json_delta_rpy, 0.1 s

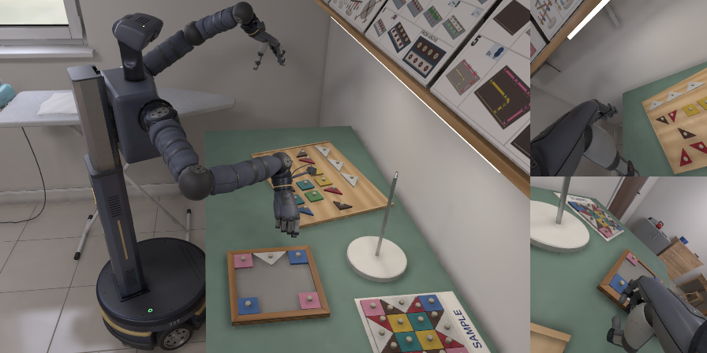R 326 -609 864, -2 -4 -100, -30 -95 4, 12, tips 18 27 107, 18 66 108, 7 43 74, -10 40 66, -21 39 58. L 539 -91 1218, 0 0 -100, -100 0 0, 96, tips 15 12 123, 21 -106 124, 4 -106 125, -13 -107 122, -28 -104 102. Base. Camera -251 -1422 1740, 42 72 -56, 87 -49 2

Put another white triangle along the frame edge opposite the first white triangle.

{"right": {"position": {"x": 21.3, "y": 9.2, "z": -0.3}, "rotation": {"roll": 0.1, "pitch": 0.1, "yaw": 2.2}, "little": {"little_x": -0.7, "little_y": 0.1, "little_z": 1.1}}}
